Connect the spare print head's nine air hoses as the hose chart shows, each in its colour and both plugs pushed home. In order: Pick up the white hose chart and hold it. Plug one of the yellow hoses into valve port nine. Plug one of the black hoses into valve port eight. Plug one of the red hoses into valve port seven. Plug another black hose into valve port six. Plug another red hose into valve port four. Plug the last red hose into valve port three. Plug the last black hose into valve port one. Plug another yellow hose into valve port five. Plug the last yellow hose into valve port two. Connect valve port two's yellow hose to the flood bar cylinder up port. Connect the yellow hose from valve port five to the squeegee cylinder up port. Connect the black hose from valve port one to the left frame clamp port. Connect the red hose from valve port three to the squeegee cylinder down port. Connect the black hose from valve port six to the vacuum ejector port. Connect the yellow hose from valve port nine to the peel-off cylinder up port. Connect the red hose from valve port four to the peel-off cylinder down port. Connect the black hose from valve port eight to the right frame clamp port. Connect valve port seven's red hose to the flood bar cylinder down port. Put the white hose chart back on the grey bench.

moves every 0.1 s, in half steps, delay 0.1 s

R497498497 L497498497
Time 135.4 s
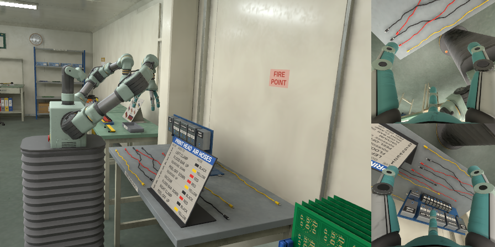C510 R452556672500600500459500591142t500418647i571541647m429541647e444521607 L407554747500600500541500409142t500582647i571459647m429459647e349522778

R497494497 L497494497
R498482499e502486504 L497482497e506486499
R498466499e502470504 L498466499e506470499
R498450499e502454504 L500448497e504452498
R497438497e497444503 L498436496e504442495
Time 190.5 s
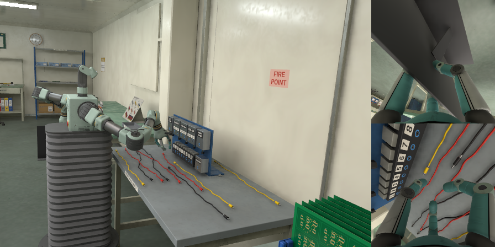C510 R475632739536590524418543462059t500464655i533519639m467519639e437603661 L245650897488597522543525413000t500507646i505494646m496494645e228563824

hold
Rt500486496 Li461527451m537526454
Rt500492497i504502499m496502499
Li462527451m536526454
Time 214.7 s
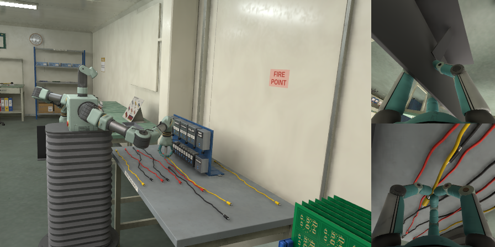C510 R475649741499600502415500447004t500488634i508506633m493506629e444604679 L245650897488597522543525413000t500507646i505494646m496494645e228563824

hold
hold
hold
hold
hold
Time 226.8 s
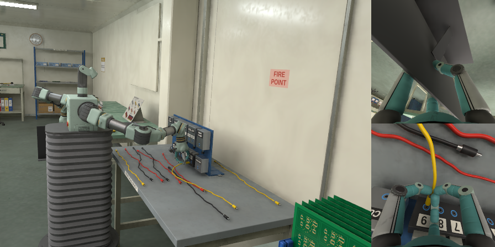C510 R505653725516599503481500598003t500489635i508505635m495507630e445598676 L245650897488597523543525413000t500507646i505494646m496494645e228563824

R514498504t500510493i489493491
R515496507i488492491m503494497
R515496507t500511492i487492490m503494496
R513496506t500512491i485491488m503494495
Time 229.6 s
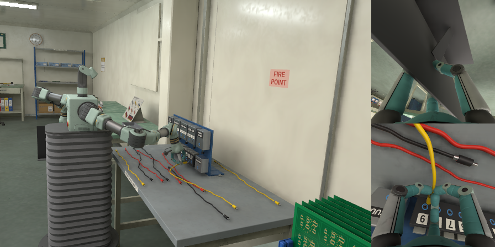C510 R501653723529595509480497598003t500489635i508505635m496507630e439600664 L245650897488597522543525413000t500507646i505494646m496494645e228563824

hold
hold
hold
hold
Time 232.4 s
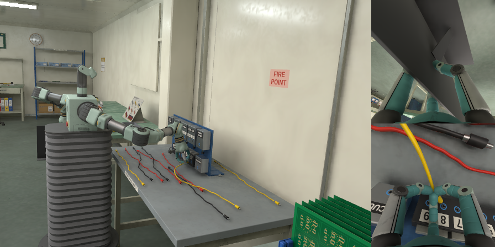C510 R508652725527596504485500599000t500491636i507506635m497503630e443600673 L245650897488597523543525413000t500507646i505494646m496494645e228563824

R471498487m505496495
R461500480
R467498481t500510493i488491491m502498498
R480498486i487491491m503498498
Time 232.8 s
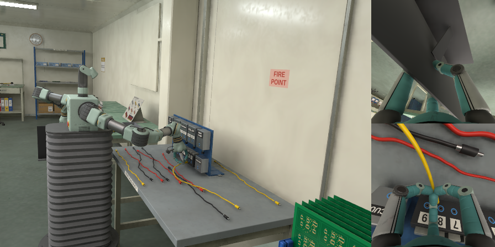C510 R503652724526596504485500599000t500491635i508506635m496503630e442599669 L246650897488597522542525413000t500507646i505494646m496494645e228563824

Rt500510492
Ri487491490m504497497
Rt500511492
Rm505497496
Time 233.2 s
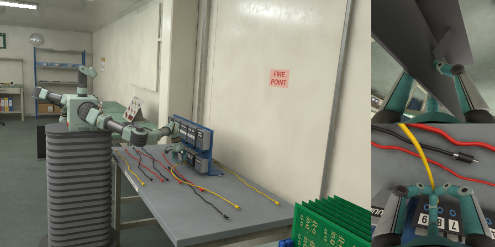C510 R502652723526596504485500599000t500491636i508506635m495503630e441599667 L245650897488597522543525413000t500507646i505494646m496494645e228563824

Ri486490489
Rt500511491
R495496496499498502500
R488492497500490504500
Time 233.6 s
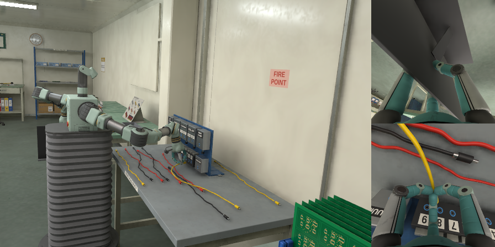C510 R502652723526596504485500599000t500491636i508506635m495503630e441599667 L245650897488597522543525413000t500507646i505494646m496494645e228563824

R479488497499480506500t500512491i485490488m506496495
R472482498498472510500
R466480498497466512500
R462480501496460514500
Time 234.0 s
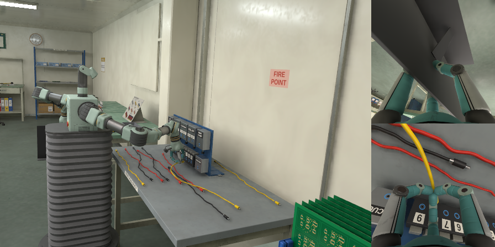C510 R498650723521598506474500596000t500491636i507506635m495502630e441598666 L245650897488597522543525413000t500507646i505494646m496494645e228563824

R461482504497458512500i485489488m507497495
R463486510495456511500t500512490
R465490515496456509500
R469494521498456505500
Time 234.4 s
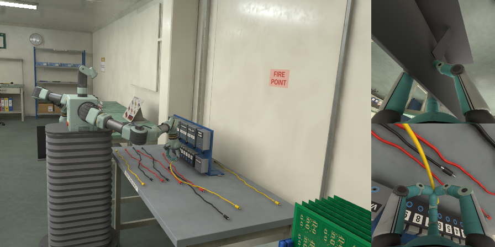C510 R491648725513599507451500587000t500491636i507506635m495503630e441596665 L245650897488597522543525413000t500507646i505494646m496494645e228563824

R471498526498456504500
R474502528499456502500
R475504531499454502500i484489487
R477506531500454500500
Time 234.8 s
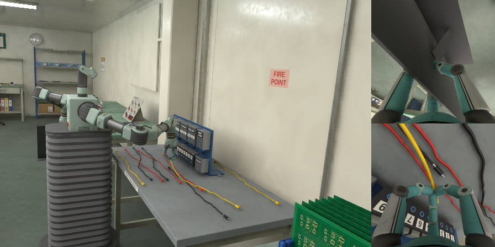C510 R486648730508599509427500568000t500491636i507506635m495503630e442597667 L245650897488597522542525413000t500507646i505494646m496494645e228563824

R478506534500456500500
R478506534500456500500
R478506534500456500500
R476506533500456500500
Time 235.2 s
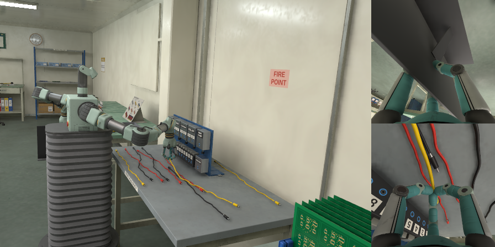C510 R483649736506599510413500549000t500491636i507506635m495503630e442599670 L245650897488597522543525413000t500507646i505494646m496494645e228563824

R476510533500456500500
R478514530500458500500
R482524525502464501500
R487534518502474501500
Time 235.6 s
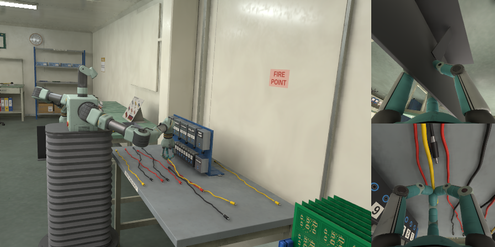C510 R479651742503599511403500525000t500491636i507506635m495503630e443601674 L245650897488597522543525413000t500507646i505494646m496494645e228563824

R491542509502486501500
R497546503
R498538499500498500500t500510491i487490489m505497496
R500522496t500500495i498496494m496502500e493522506
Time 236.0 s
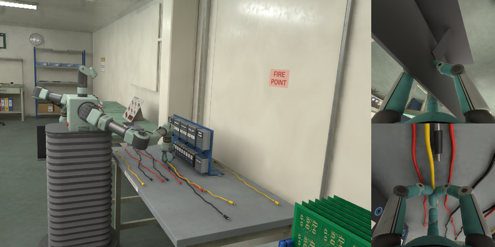C510 R477659744501599512401499517000t500491636i507506635m495503630e442606676 L245650897488597522543525413000t500507646i505494646m496494645e228563824

R500508496t500488497i510504497m487508502e496514505
Rt500485498i514507498m484510503e498506504
Rt500485500i515507500m484510504
Rt500493500i508504501m491505502
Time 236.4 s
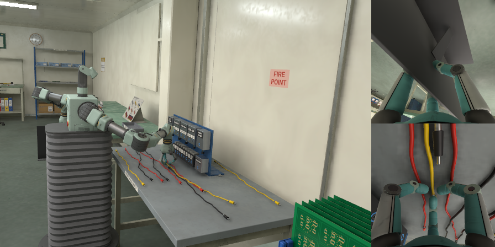C510 R477661744502599512401500516029t500476633i519511632m481511632e441609676 L245650897488597522543525413000t500507646i505494646m496494645e228563824

Rt500498499m495503501
Rt500501500
Rt500501500
Rm499501501
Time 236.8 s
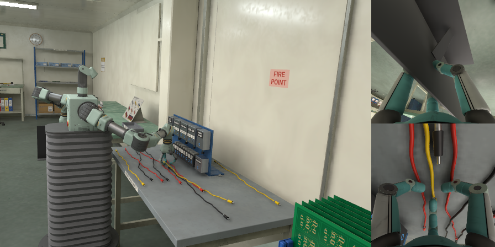C510 R477661744502599512401500516035t500475633i522513633m477513632e441609676 L245650897488597522543525413000t500507646i505494646m496494645e228563824

R499488497
R499470497
R499452497501496498500m500500501
R499438497501488498500m501499500
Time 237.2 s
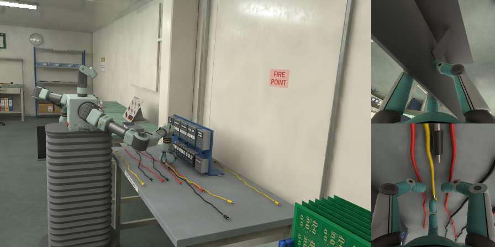C510 R477657744502599512401500516035t500475633i522513633m477514633e442606676 L245650897488597522542525413000t500507646i505494646m496494645e228563824

R499434497500478500500
R499436497500468500500
R499440497500462500500
R499446497500460500500
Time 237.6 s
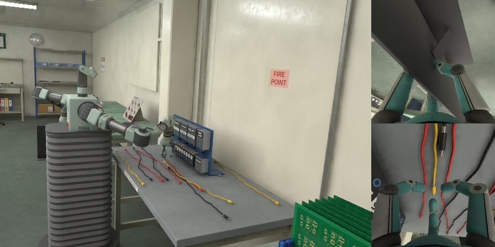C510 R477647744501599512400500503035t500475633i522513633m478513633e444602676 L245650897488597522543525413000t500507646i505494646m496494645e228563824

R499448497500458500500
R499452497500458500500
R499452497500458500500
R499456497500460500500
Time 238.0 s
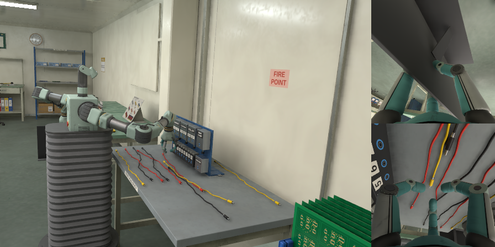C510 R477638745497599512403500475035t500475633i522513633m478513633e446596677 L245650897488597522543525413000t500507646i505494646m496494645e228563824

R499460497500464500500
R500468496500472500500
R500478496502480501500
R500488496
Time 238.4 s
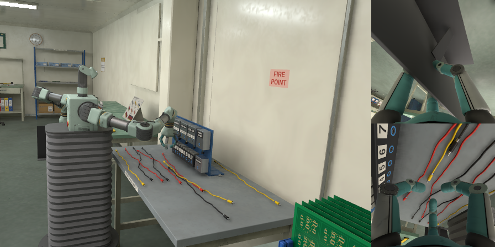C510 R477633744495599511409500459035t500475633i522513633m478513633e447593678 L245650897488597522543525413000t500507646i505494646m496494645e228563824

hold
R499496497
hold
hold
R496518498496500498500t500504500i496498500m504498500
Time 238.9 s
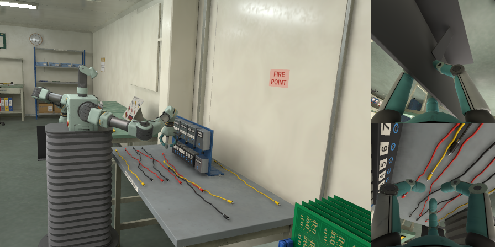C510 R477632745495599511410500456035t500475633i522513633m478513633e447592679 L245650897488597522543525413000t500507646i505494646m496494645e228563824

R496542500495500498500t500502499i497498498m504498498
R492574503490500498500t500502500i497498500m503498500
R489594504489502495500t500501499i497498498m503498498
R488608503489502495500t500504498i494496497m507496497e485572519
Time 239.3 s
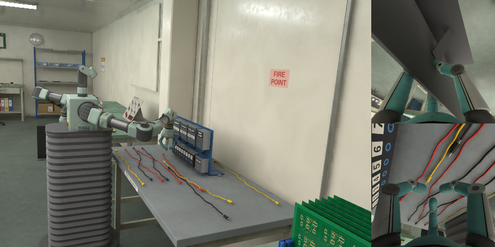C510 R476638745496600508410500456028t500477632i519511632m481511632e447596680 L245650897488597522543525413000t500507646i505494646m496494645e228563824

R490610502489502495500t500500499i499499500m501499500e480576520
R493596501t500503499i496498498m504498498
R496576498t500499502i503502502m497502502
R499556497
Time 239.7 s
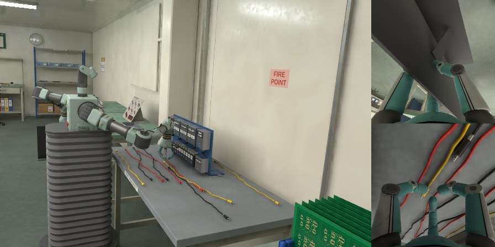C510 R475656746498600502410499457021t500479631i515509631m485509631e444608683 L245650897488597522543525413000t500507646i505494646m496494645e228563824

R499540497
R499524497
hold
Rt500505501i497498501m504498501
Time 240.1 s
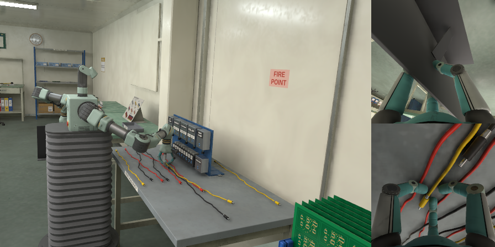C510 R475663746499600502410500457024t500480632i518510631m483510632e442612684 L245650897488597522543525413000t500507646i505494646m496494645e228563824

hold
Rt500500501
R496514494i497498501m504498501
Ri497498501m503497501
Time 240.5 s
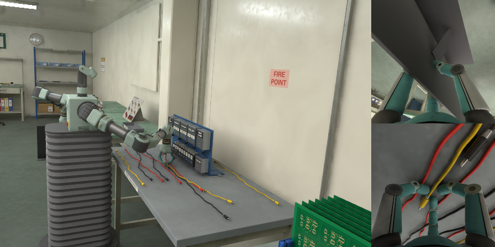C510 R475663746500600502410501457017t500483632i515509631m486508632e442612684 L245650897488597522543525413000t500507646i505494646m496494645e228563824

Rm503498501
Ri497499502m503498501
Ri497499501m503498501
Ri497499501m503498501
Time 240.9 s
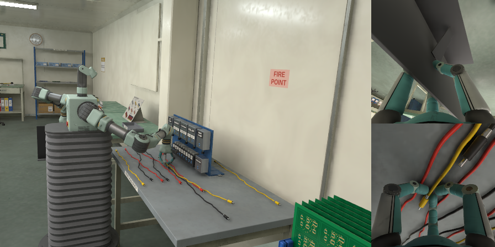C510 R475663746499600502410500457012t500482631i511506631m490505632e442612684 L245650897488597522543525413000t500507646i505494646m496494645e228563824

Ri497498501m503498501
Rm503498501
Ri497498501m503498501
Rm504499501
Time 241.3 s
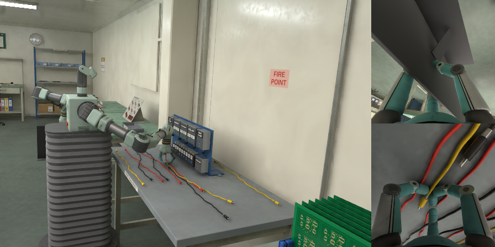C510 R475663746499600502410500457007t500481631i508504631m494503632e442612683 L245650897488597522543525413000t500507646i505494646m496494645e228563824

Ri497499501m504499501
Ri496499501m504499501
Rm505498500
Ri496498500
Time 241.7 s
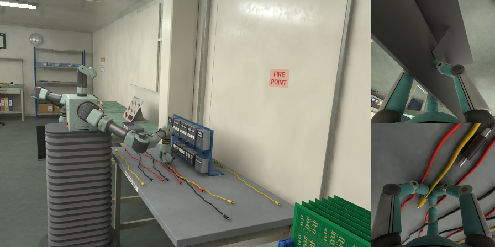C510 R475663746499600502410500457005t500481632i507503632m495502632e442612683 L245650897488597522543525413000t500507646i505494646m496494645e228563824

Ri495498500
hold
Ri495499500m501501500
hold
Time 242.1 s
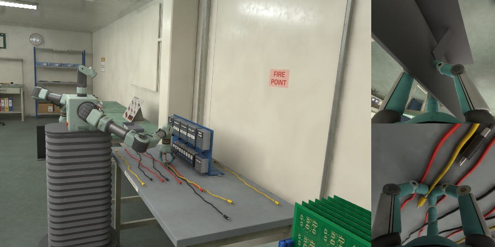C510 R475663746499600502410500457004t500481632i506502633m495501633e442612683 L245650897488597523543525413000t500507646i505494646m496494645e228563824

Ri495498500
Ri497499500
Rt500504499i496498497m505499497
Rt500507497i492496494m509497494
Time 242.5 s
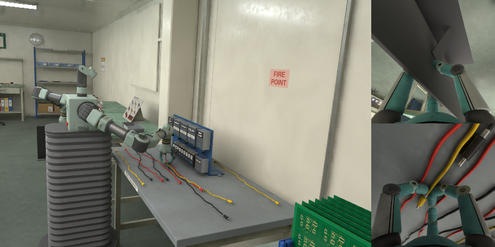C510 R475663746499600502410500457004t500481632i505502632m494501633e442612683 L245650897488597523543525413000t500507646i505494646m496494645e228563824

Rt500509496i489494491m512495491
hold
hold
R498508495
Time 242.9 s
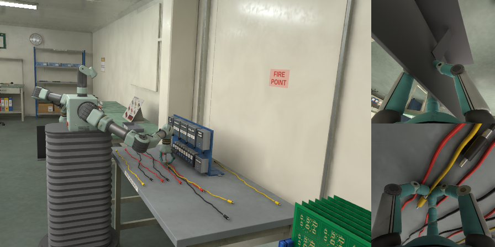C510 R475663746499600502410500457002t500483631i505502631m495501631e442612684 L245650897488597522543525413000t500507646i505494646m496494645e228563824

R497500497
R498490495
R498480495
R499468493
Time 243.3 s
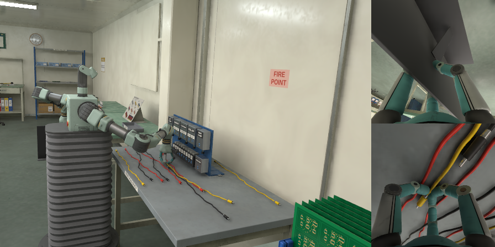C510 R475663746499600502410500457002t500483631i505502632m495501632e442612684 L245650897488597522543525413000t500507646i505494646m496494645e228563824

R500456491t500506497i490495493m510496493
R501446487t500504499i493497497m507498496
R505440485t500503499i494498497m506498497
R505448485m507498496
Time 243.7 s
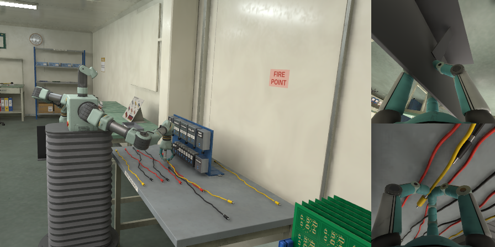C510 R475655745499600501410499457003t500483632i505502632m494501633e444608682 L245650897488597522543525413000t500507646i505494646m496494645e228563824

R505466489t500504498i493497496
hold
hold
R499498497
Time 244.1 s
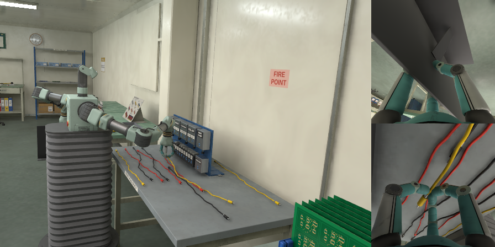C510 R476650744498600501410499457003t500483633i505502633m494502633e445603681 L245650897488597522543525413000t500507646i505494646m496494645e228563824

hold
hold
R501496492500508500500
R504494486501518498500
R507492479501530498500
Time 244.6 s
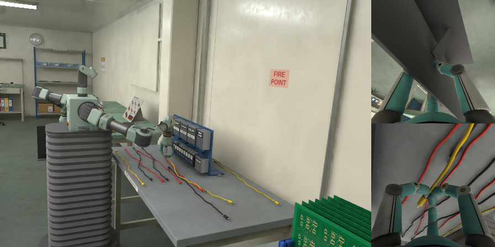C510 R476650744498600501409499458003t500483633i505502633m494502633e445603681 L245650897488597522543525413000t500507646i505494646m496494645e228563824

R509492475503538499500
R512492473502542501500
R512492473502544501500
R512492473500544500500
